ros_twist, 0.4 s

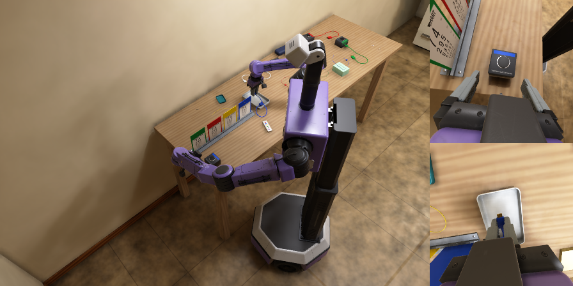R 331 -526 59, 6 -5 -100, -61 -79 0, 15. L 520 51 64, -40 -48 -78, -77 64 0, 94. Base. Camera 150 1069 1523, 18 -61 -77, -98 -20 -7

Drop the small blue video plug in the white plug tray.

right_twist: {linear: {x: 0.000, y: 0.000, z: -0.077}, angular: {x: 0.00, y: 0.00, z: 0.00}}
right_gripper: {position: 0.000}
left_twist: {linear: {x: 0.000, y: 0.000, z: 0.000}, angular: {x: 0.00, y: 0.00, z: 0.00}}
left_gripper: {position: 0.094}
cmd_vel: {linear: {x: 0.000, y: 0.000}, angular: {z: 0.000}}
